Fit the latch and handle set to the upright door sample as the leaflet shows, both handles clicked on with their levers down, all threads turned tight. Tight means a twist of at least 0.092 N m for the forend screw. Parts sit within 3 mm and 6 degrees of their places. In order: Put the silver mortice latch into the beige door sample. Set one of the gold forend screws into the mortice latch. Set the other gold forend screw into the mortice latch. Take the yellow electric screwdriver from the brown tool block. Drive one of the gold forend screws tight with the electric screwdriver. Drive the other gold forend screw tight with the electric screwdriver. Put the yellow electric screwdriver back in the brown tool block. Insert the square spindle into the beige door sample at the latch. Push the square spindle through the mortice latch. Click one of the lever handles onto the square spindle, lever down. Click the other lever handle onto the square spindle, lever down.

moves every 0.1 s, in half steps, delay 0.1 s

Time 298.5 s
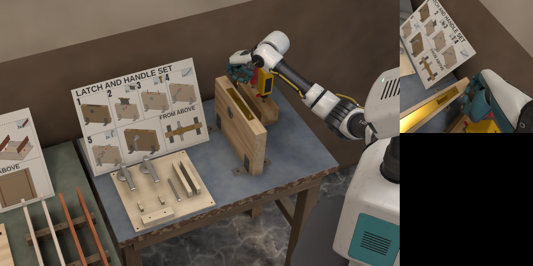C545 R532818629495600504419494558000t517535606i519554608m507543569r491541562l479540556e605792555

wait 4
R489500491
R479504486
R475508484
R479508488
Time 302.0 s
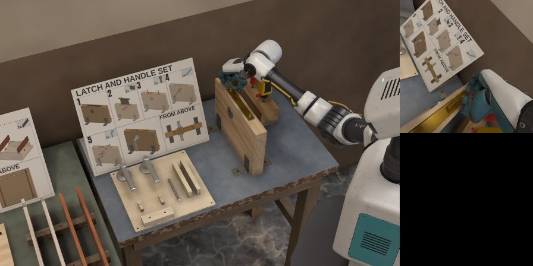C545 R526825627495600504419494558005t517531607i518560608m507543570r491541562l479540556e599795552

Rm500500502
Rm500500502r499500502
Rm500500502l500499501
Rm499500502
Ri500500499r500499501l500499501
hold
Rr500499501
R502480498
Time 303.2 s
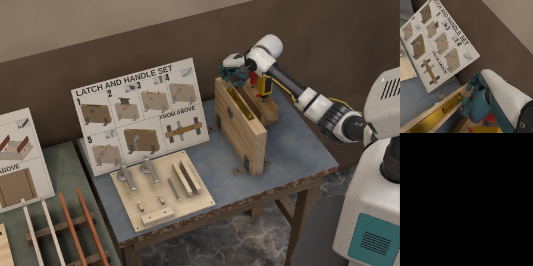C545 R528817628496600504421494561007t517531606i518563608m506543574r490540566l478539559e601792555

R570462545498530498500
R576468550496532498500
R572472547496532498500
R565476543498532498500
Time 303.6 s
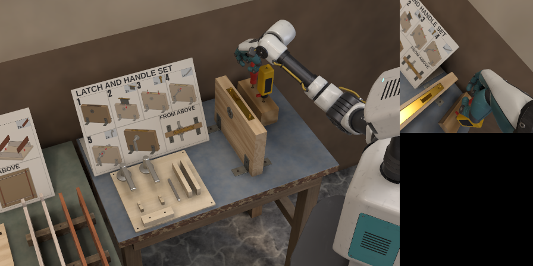C545 R543810639497600502436497577007t517531606i518563608m506543574r490540566l478539559e608786560

R559484536498532496500
R550492530498528496500
R538500523498522498500
R525508512500514498500
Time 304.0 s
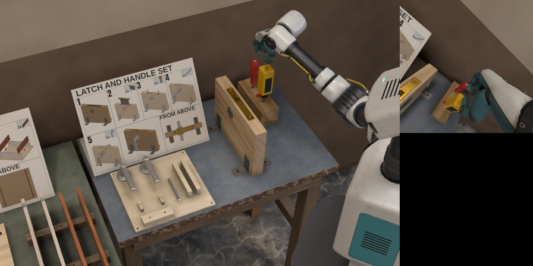C545 R555808647500600500455500589007t517531606i518563608m506543574r490540566l478539559e610783562

R510518503500506500500
R504514498
R502504496
hold
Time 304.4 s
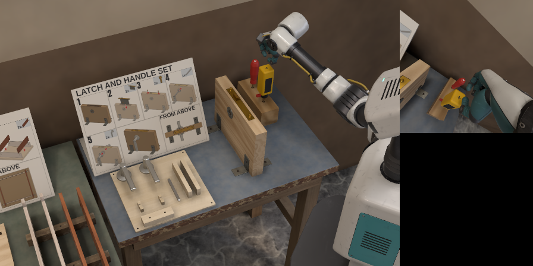C545 R557811648500600499459500591007t517531606i518563608m506543574r490540566l478539559e611784561

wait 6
Rt500500501i500500502m500500501
Rt501496506i499507509m500501508
Rt501482516i498521516m499508528
Rt502466516i504535514m499535545
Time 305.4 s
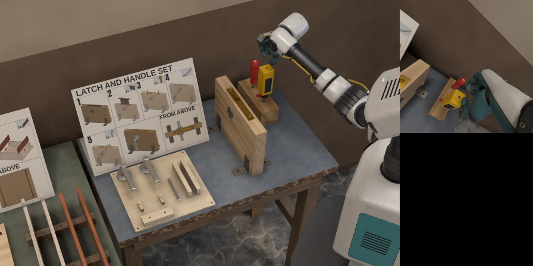C545 R557811648500600500459500591018t518525614i516573619m506544586r490540566l478539559e611784561

Rt499467510i504531506m500557540
Rt498476502i506518500m501551521
Rt497489498i504507498m502527503
Rt498495498i503502499m501511499
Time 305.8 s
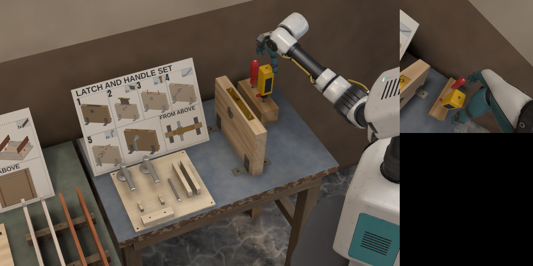C545 R557811648500600499459500591096t517489624i522605625m506601626r490540566l478539559e611784561

hold
Rt499499500
Rt500499500
hold
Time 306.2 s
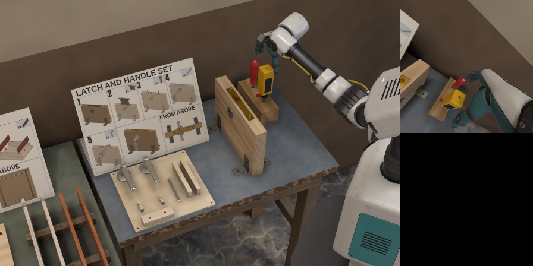C545 R557811648500600500459500591096t515487623i524605624m506606625r490540566l478539559e611784561

hold
R498512496502502500500t500505501i500494501m500494500
R498530496t499512501i500483501m500487500
R498542496500502498500t499513501i500484501m500487500
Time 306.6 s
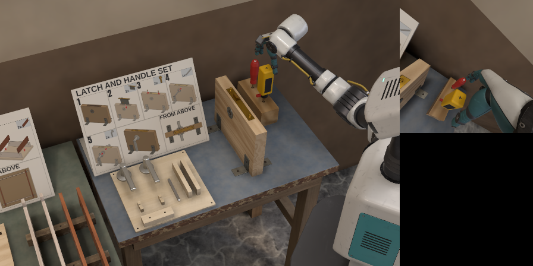C545 R557815648500600500460500591090t515493624i524597625m506599625r490540566l478539559e611785560

R498544496t500512500i500493500m500487500
R498542496500502500500t500505500i500496500m500495500
R502536496t500506500m500495500
R502528496t500508500i500494500r500500499
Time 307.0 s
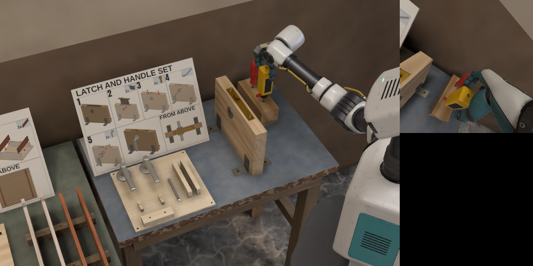C545 R556825648500600500461500592068t515504624i524587625m506588625r490540566l478539559e609788558

R502520496t500503500i500499500r500501500
R502510496502500500500
Rr500500501
hold
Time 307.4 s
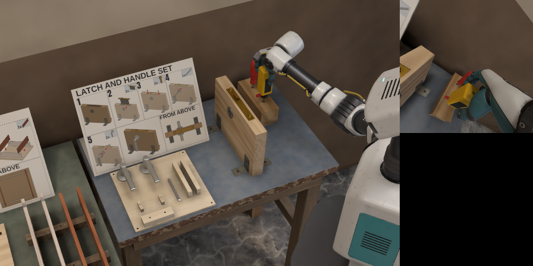C545 R557828648500600500461500592063t515508624i524586625m506586625r490540566l478539559e609790557

hold
Rt500505500i500494500m500495500
hold
Rt500505500i500495500m500495500
Rt500504500i500495500m500495500
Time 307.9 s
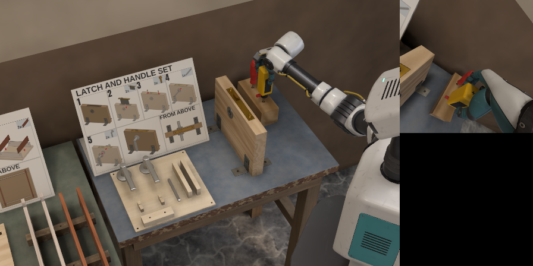C545 R557828648500600500461500592054t515512624i524580625m506581625r490540566l478539559e609790557

Rt500504500i500495500m500495500
Rt500504500i500495500m500495500
Rt500504500i500496500m500495500
Rt500504500i500496500m500495500
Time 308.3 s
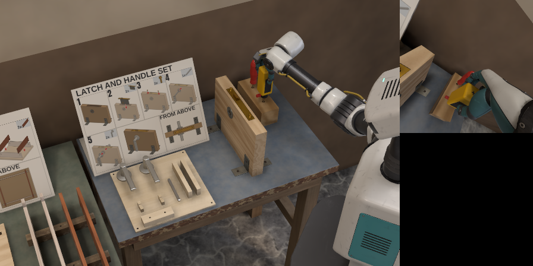C545 R557828648500600500461500592043t515517624i524575625m506575625r490540566l478539559e609790557

Rt500504500i500496500m500499500
Rt500504500i500501500m500501500
Rt500508499i499497500m500496499
Rt502524494i499488497m500488496r500500498l501501498
R500496498t504538486i498480494m499480493r500500497
Rt504538486i498480494l501501497
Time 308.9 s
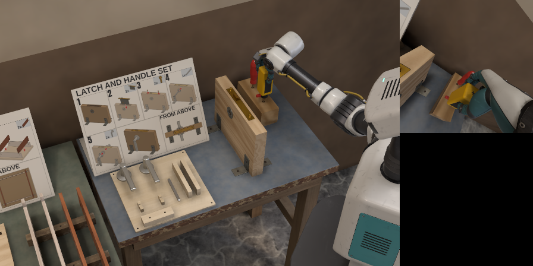C545 R557828648500600500461500592037t515521624i524572625m506573625r490540565l479540558e609790557

Rt502530491i498485497m499486496r500500497
Rt502528491i499486497r500500497l500500498
Rr500500497l500500498
Rr500500497l500500498
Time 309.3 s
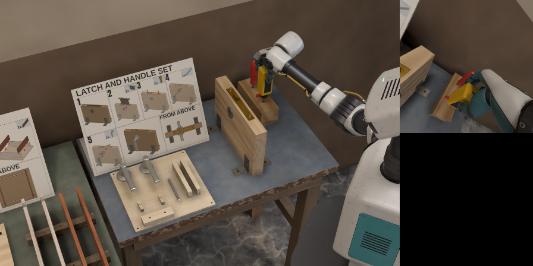C545 R556828648500600500461500592036t515521624i524572625m506573625r490540561l479540555e609790557

hold
R502484496r500501497l500501498
R502462496
R502440498t502530490i498484496m500485495r500501498l500501498
R502424498t503534488i498482495m500483494r500501498
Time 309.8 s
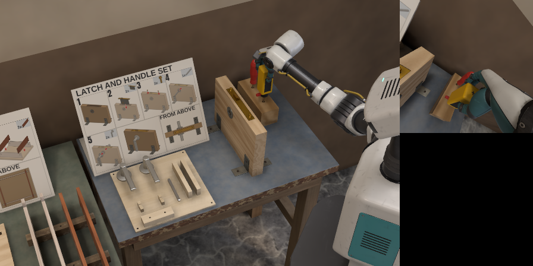C545 R556824648500600500461500592036t515521624i524572625m506573625r490541558l478541552e610788559

R500422494t503538485i498480494m500481493
R499422488500498500500t504540484i498479494m499480492r500501499
R494422470500492500500r499501499
R488422445500482500500t504539484
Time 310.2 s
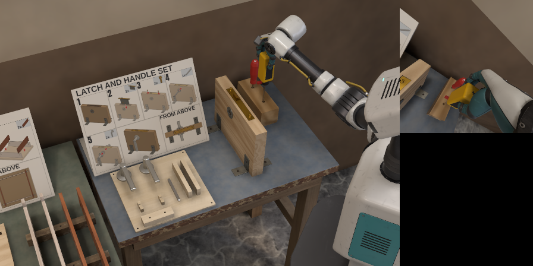C545 R556809647500600500460500591036t515522624i524572625m506573625r490542556l478541551e612784561

R482422425500476500500
R482420417500476500500
R480418417500476500500
R480418417500476498500
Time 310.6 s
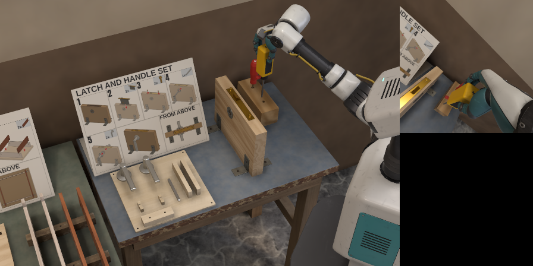C545 R552792632500600502445499584036t515522624i524572625m506573625r489543556l478542551e621780563

R477420415500474498500
R477424415500474500500
R475430412498474500500
R471442406496476500500
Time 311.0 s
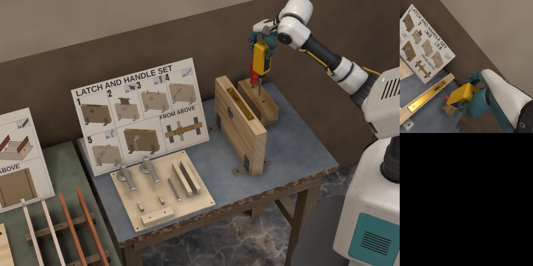C545 R547777614501600503430499572036t515522624i524572625m506573625r489543556l478542551e621776565

R467460406496478502500
R467476414496480502500
R475496436496486500500
R487514467498492500500
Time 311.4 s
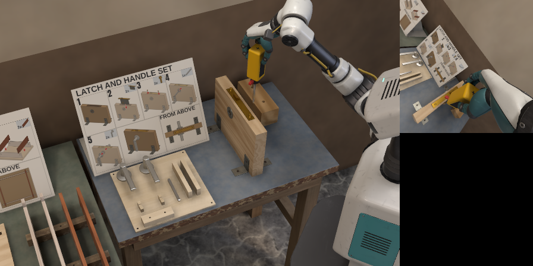C545 R541770595500600501420500560036t515522624i524572625m506573625r489543556l478542551e614779564

R497518490
R502508498
hold
hold
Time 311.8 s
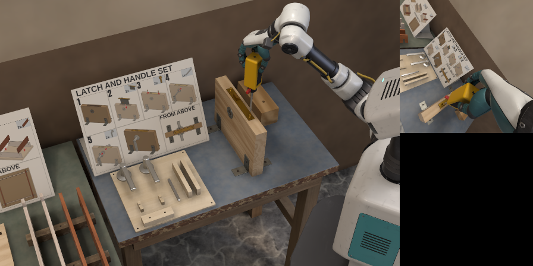C545 R540774594500600500419500559036t515522624i524572625m506573625r489543556l478542551e617780563

hold
hold
hold
hold
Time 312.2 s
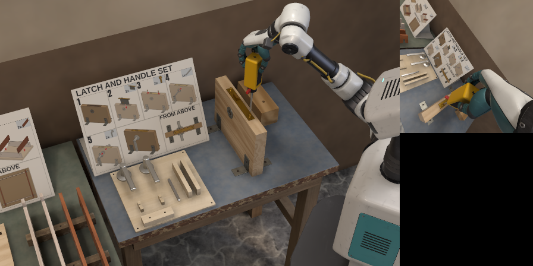C545 R540774593500600500419500559036t515522624i524572625m506573625r489543556l478542551e617780563

hold
R500494496
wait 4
R498494496
hold
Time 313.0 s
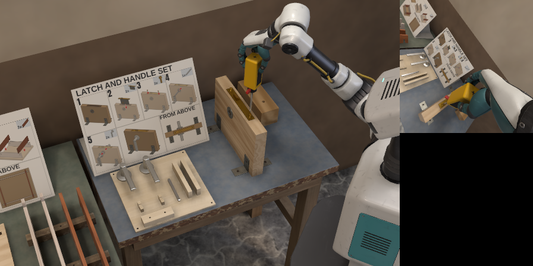C545 R540774593500600500419500559036t515522624i524572625m506573625r489543556l478542551e616780563

hold
hold
R500496496
R500498496
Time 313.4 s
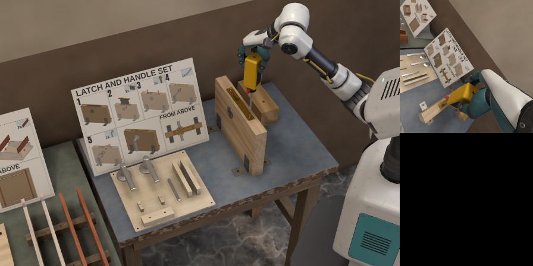C545 R540774593500600500419500559036t515522624i524572625m506573625r489543556l478542551e616780563

R500502496
R500502496
R500502496
R500500496
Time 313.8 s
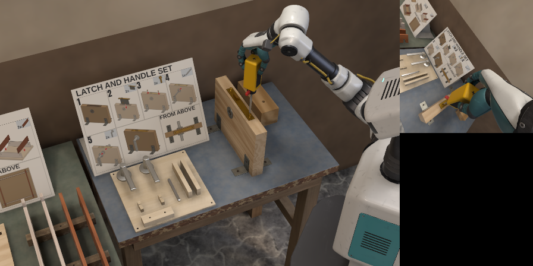C545 R540776593500600500419500559036t515522624i524572625m506573625r489543556l478542551e617781563

R500502496
R500502498
R500502498
R500502498
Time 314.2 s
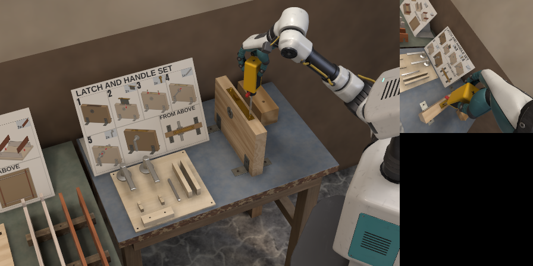C545 R540777593500600500419500559036t515522624i524572625m506573625r489543556l478542551e619781563

R500494496
hold
hold
hold
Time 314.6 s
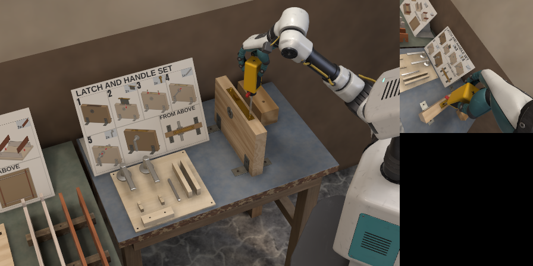C545 R540777593500600500419500559036t515522624i524572625m506573625r489543556l478542551e619781563

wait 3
R498498496
R498504496
R500508498
R500508498
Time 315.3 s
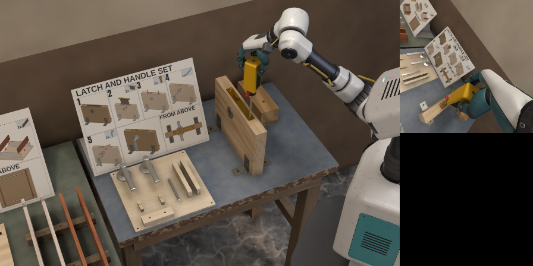C545 R540777593499600500419499559035t515522624i524572625m506573625r489543556l478542551e619781563

hold
hold
R498510500
R498510498500502500500t503539485
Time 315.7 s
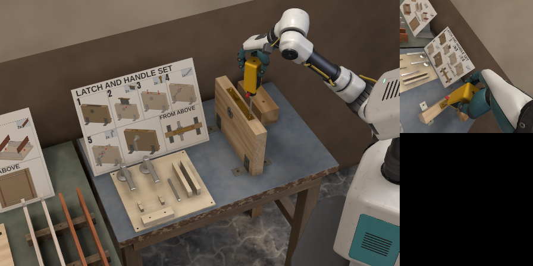C545 R540777593499600500419499558035t515522624i524572625m506573625r489543556l478542551e620781563

R498508498i497478494m500480493
hold
hold
R498508498
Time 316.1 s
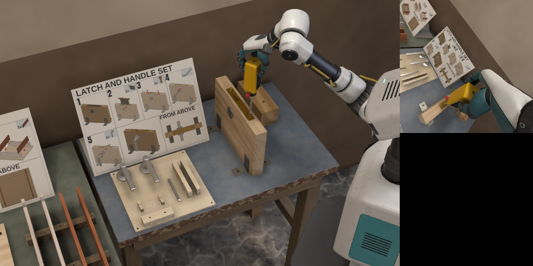C545 R540778593499600501419499559035t515522624i523572625m507573625r489543556l478542551e620781563

hold
R498508498
R498508498
R498508498
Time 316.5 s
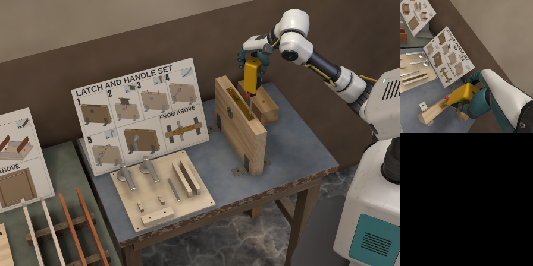C545 R540778593499600501419499559035t514522624i523572625m507573625r489543556l478542551e620781563

hold
R498508498
hold
R498508498500502498500
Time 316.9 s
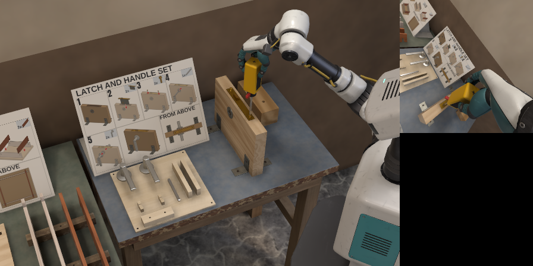C545 R540778593499600501419499559035t514522624i523572625m507573625r489543556l478542551e620781563

hold
R498508498
R498508498
R498508498t505539485i498478493
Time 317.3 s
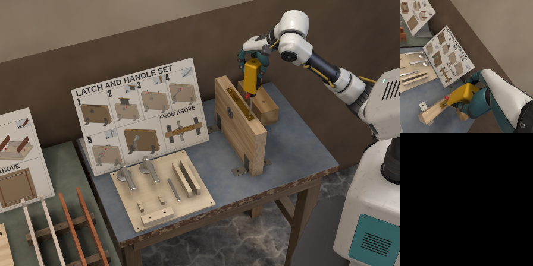C545 R540778593499600501420499560035t514522624i523572625m507573625r489543556l478542551e620782562

R498508498
hold
R498508498
hold
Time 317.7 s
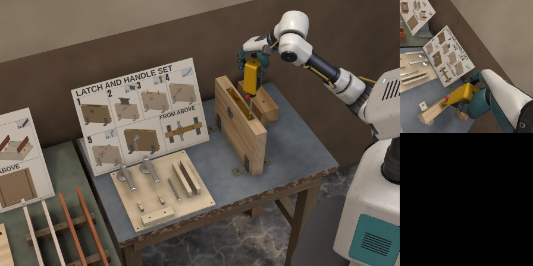C545 R540779593499600501420499560035t515522624i524572625m507573625r489543556l478542551e620782562

R498508498
R498508498498502500500
hold
R498508498
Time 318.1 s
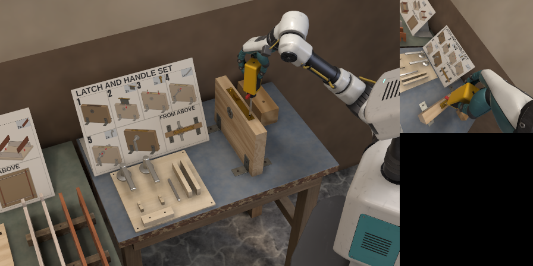C545 R540779593499600500420499560035t515522624i524572625m507573625r489543556l478542551e620782562

R498508498
R498508498
hold
R498508498
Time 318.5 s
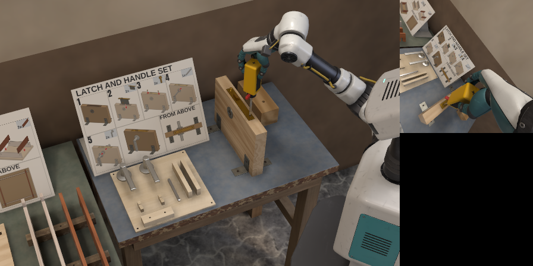C545 R540779593499600500420499560035t515522624i524572625m507573625r489543556l478542551e620782562

hold
R498508498
Rt507539484
R500508498500502498500
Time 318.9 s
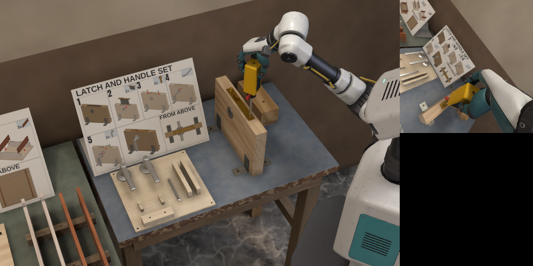C545 R540779593499600500420499560035t513522624i524571625m507573625r489543556l478542551e620782562

hold
R498510500t510539484m498479492
R498496498500500500500t513540484i497481494
Rt517541484
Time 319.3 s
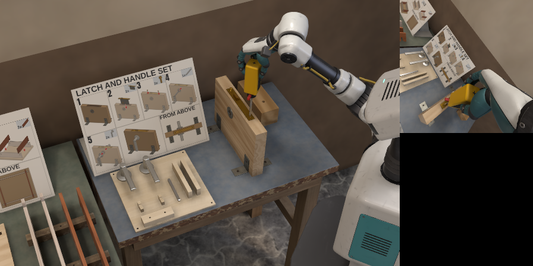C545 R540780593499600501420499560035t506521623i525569624m508573625r489543556l478542551e620782562

hold
R502496500t523542484i496485495m497478492
hold
R502496500500502500500t524542483m496478491
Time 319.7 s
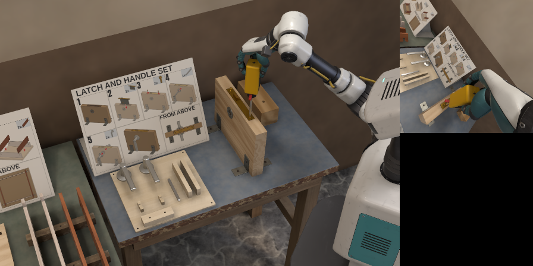C545 R539779593499600500419499558034t505521623i524568624m509573625r489543556l478542551e620781562

R502496500500496500500
R502496498502488500500
R502496498502480500500t524542482i497483494
R502496498500476500500
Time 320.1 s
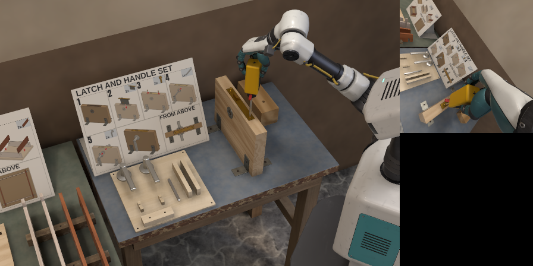C545 R540779593499600500414499550035t508521623i523569625m507574625r489543556l478541551e626777564

R502496496500476500500
R500496496500478500500
R500496494500484500500t517541483i498479494m499479492
R498494494500492502500
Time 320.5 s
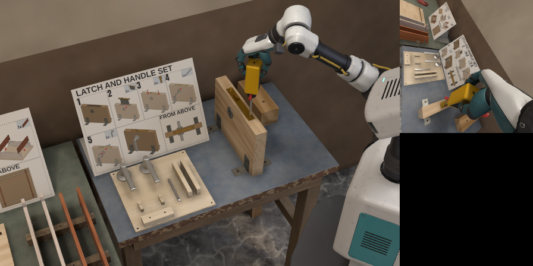C545 R540779593500600500405500532036t515521624i523572625m506573625r489543556l478541551e630771566

R500490496
R500488496500502500500
R498484496
R498480496
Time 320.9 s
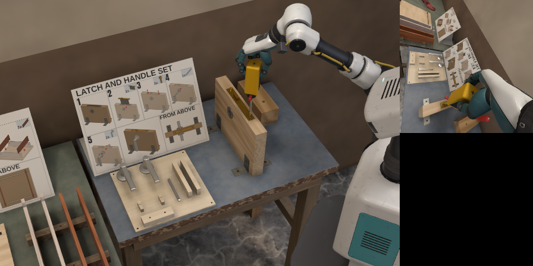C545 R540779593500600500404500528036t518521624i524572625m506572625r489543556l478541551e630771566

R500478496
R500472496
R502460496502504502500t502541484i498480494
R496446498502508504500
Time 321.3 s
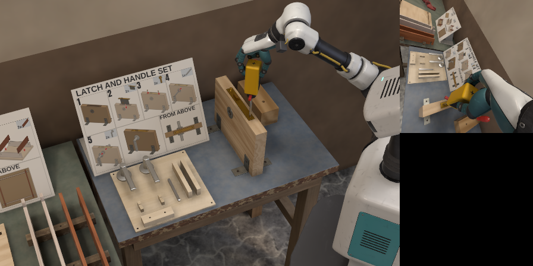C545 R540779593500600499404500528036t518521624i524571625m506572625r489543556l478541551e629771566

R486432507503516508500
R475456518499524510500
R464470531499530512500
R459480541499532512500
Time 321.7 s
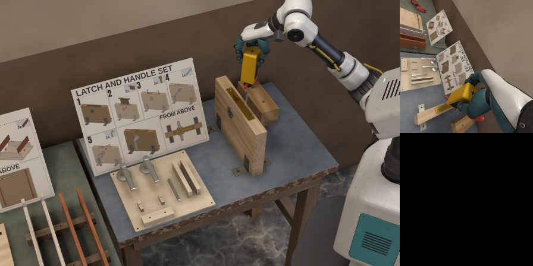C545 R536768596493600501409493541036t517521624i524572625m505572625r489543556l478541551e613777565

R458498549499534510500
R462514553500536504500
R470524554500536500500
R480522554498536496500
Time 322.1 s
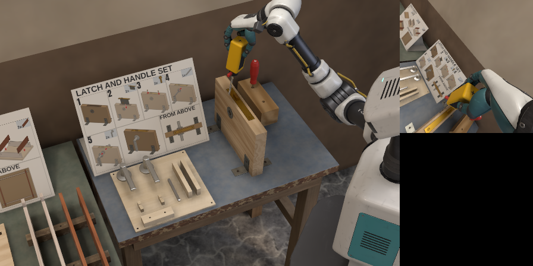C545 R527769608487599502423489563035t517521624i523572625m505572625r489543556l478541551e594782559

R490510549497536492500
R497496544497536490500
R503488540497534490500
R505486536497532490500
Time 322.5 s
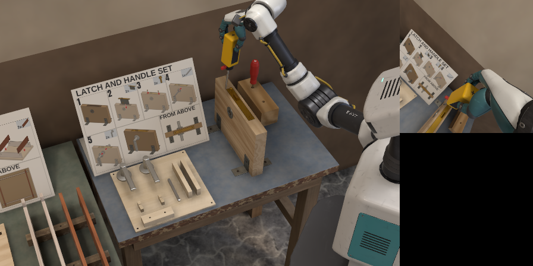C545 R525771619493600501442495582035t517521624i523572625m505572625r489543556l478541551e580777556

R506488530497528490500
R506498522497522492500
R505514510500512496500
R502518502
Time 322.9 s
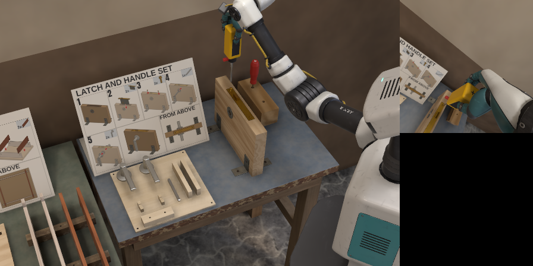C545 R525770626498600499458500591035t517521624i523572625m505572625r489543556l478541551e574773555

R504510500500502500500
hold
hold
hold
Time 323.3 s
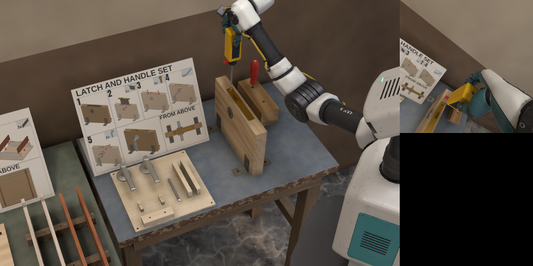C545 R526773626498600499459500591035t517521624i523572625m505572625r489543556l478541551e575774555

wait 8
R504492496
hold
R502494496
hold
hold
